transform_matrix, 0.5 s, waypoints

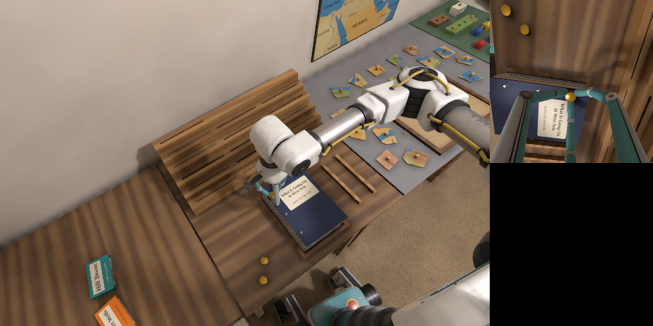R 455 109 839, 0 0 -100, 98 -21 0, 16, tips 0 -15 199, 10 7 199, -14 7 199. Base. Camera 125 276 1607, 52 -15 -84, -41 -91 -9
matrix: 0.213 0.977 0.000 0.455 0.977 -0.213 0.002 0.109 0.002 0.000 -1.000 0.839; gripper: 0.016; thumb: 0.000 -0.015 0.199; index: 0.010 0.007 0.199; middle: -0.014 0.007 0.199
base: 0.000 0.000 0.000

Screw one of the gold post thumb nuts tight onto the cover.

matrix: 0.914 0.405 0.005 0.456 0.405 -0.914 -0.001 0.106 0.005 0.003 -1.000 0.839; gripper: 0.000; thumb: 0.001 -0.001 0.194; index: -0.011 -0.003 0.190; middle: 0.005 -0.007 0.191
